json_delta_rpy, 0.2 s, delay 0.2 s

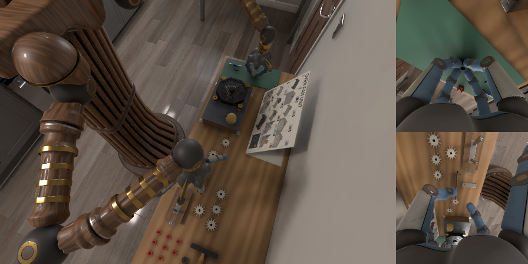R 494 -380 1136, 0 0 -100, -67 75 0, 40, tips 0 -30 179, 144 0 159, 0 30 179, -146 0 157. L 707 381 904, 0 0 -100, -21 -98 0, 16, tips 0 19 179, 15 1 179, 1 -17 179, -21 -1 179. Base. Camera 564 -538 1938, -10 39 -91, 98 22 -2

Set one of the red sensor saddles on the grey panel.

{"left": {"position": {"x": -2.4, "y": 6.4, "z": 0.0}, "rotation": {"roll": 0.0, "pitch": 0.0, "yaw": 2.5}, "grip": 0.00, "thumb": {"thumb_x": 0.0, "thumb_y": -1.0, "thumb_z": -1.0}, "index": {"index_x": -1.0, "index_y": -0.8, "index_z": -1.0}, "middle": {"middle_x": 0.1, "middle_y": 1.1, "middle_z": -1.1}, "ring": {"ring_x": 1.0, "ring_y": 0.9, "ring_z": -1.0}}}
